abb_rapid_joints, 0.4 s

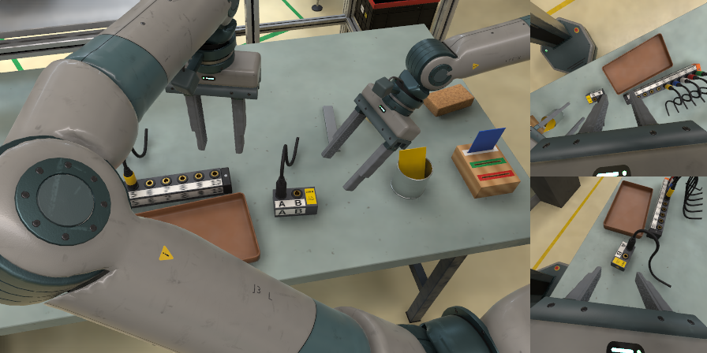R joints 107 17 -102 106 -65 45 -18, 506 145 101, -9 57 -81, 99 16 0, 80. L joints -16 134 29 107 132 -84 12, 485 378 265, 0 1 -100, 35 94 0, 50. Torso joints 588. Camera -13 423 811, 60 -14 -79, -24 -97 -1
T_ROB_R: MoveAbsJ [107.3,16.8,-102.2,106.2,-65.4,44.6,-18.4], vmax, fine, tool0;
T_ROB_R: g_MoveTo 80.3;
T_ROB_L: MoveAbsJ [-16.2,134.1,29.0,107.3,131.6,-83.7,12.1], vmax, fine, tool0;
T_ROB_L: g_MoveTo 50.0;
Set_torso [588.0];

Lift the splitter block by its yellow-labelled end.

T_ROB_R: MoveAbsJ [113.4,13.7,-115.3,116.8,-99.1,21.9,29.2], vmax, fine, tool0;
T_ROB_L: MoveAbsJ [-21.2,134.5,34.7,105.6,131.0,-84.3,10.7], vmax, fine, tool0;
